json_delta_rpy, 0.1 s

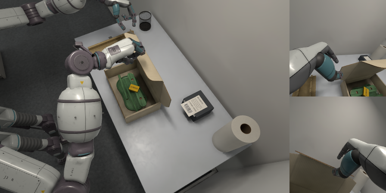R 747 -174 382, 55 9 -83, 84 -5 54, 26, tips 22 26 154, 22 90 155, 9 54 93. L 827 121 274, 0 -71 -71, -100 0 0, 23, tips 21 -28 154, 23 -88 155, 8 -54 93. Base. Camera 573 -627 992, 19 39 -90, 90 -43 0

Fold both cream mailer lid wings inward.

{"right": {"position": {"x": -2.3, "y": -22.7, "z": 0.2}, "rotation": {"roll": 2.4, "pitch": 2.3, "yaw": 1.6}}}
